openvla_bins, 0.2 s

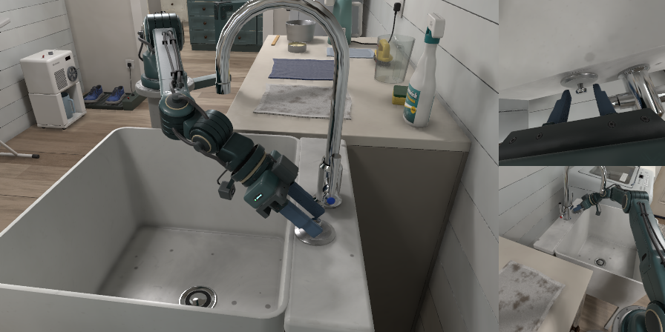R 106 87 635, 75 64 16, 23 -48 85, 42. Camera 1278, -1 -87 -49

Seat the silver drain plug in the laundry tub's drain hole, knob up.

128 128 128 128 127 130 5
